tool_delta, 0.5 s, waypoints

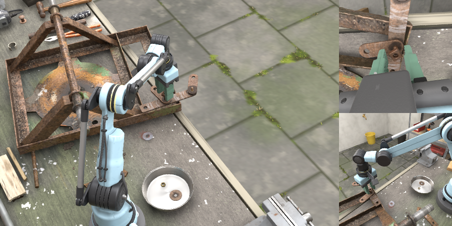R -82 1202 1103, 0 100 0, 62 -1 -78, 32. Camera 1299, -4 76 64, 100 6 0

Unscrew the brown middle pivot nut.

R500500499500500629500
